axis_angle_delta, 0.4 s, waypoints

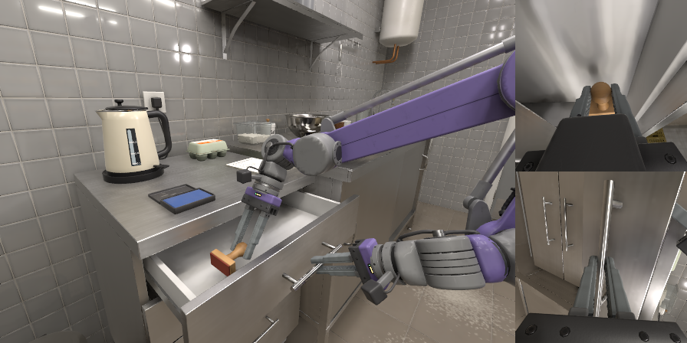R 513 209 760, 86 0 -50, 50 0 86, 12. L 646 319 789, 1 53 -85, -100 -4 -4, 29. Camera 302 621 1110, 67 -69 -29, -72 -70 0

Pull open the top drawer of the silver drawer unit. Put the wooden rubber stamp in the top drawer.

right position: -0.1 0.0 0.0; rotation: -0.99 0.02 -0.13 0.3; gripper: 0.0
left position: -0.1 0.0 -3.9; rotation: 0.67 0.53 -0.51 4.3; gripper: 0.0
